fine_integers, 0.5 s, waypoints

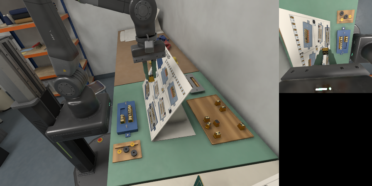R 420 -116 258, 0 0 -100, -100 -4 0, 17. Base. Camera 370 -568 541, -1 78 -62, 98 -10 -14
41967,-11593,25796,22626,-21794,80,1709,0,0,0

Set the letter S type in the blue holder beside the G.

30377,-8335,11776,22396,-21984,31,0,1,-4,-4
